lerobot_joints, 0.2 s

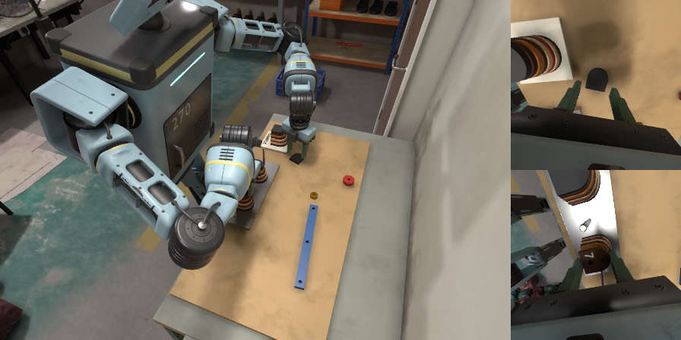R joints 80 25 -95 128 -112 91 15, 259 -61 102, -1 -1 -100, 100 -2 -1, 48. L joints 78 48 -94 117 68 -79 -38, 361 206 58, 0 0 -100, 94 -33 0, 52. Torso joints 507. Base. Camera 546 -603 840, -27 62 -73, 93 37 -4
{"right_j1.pos": 79.8, "right_j2.pos": 24.8, "right_j3.pos": -95.2, "right_j4.pos": 128.1, "right_j5.pos": -112.4, "right_j6.pos": 91.1, "right_j7.pos": 15.1, "right_grip.pos": 44, "left_j1.pos": 77.9, "left_j2.pos": 48.4, "left_j3.pos": -93.8, "left_j4.pos": 116.9, "left_j5.pos": 67.5, "left_j6.pos": -78.7, "left_j7.pos": -38.1, "left_grip.pos": 47, "t1.pos": 507.2, "forward.pos": 0.0, "left.pos": 0.0, "turn_left.pos": 0.0}

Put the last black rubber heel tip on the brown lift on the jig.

{"right_j1.pos": 79.5, "right_j2.pos": 24.9, "right_j3.pos": -95.6, "right_j4.pos": 127.9, "right_j5.pos": -113.3, "right_j6.pos": 90.7, "right_j7.pos": 14.8, "right_grip.pos": 36, "left_j1.pos": 77.9, "left_j2.pos": 48.4, "left_j3.pos": -93.8, "left_j4.pos": 116.9, "left_j5.pos": 67.5, "left_j6.pos": -78.7, "left_j7.pos": -38.1, "left_grip.pos": 47, "t1.pos": 507.2, "forward.pos": -0.1, "left.pos": 0.0, "turn_left.pos": 0.0}
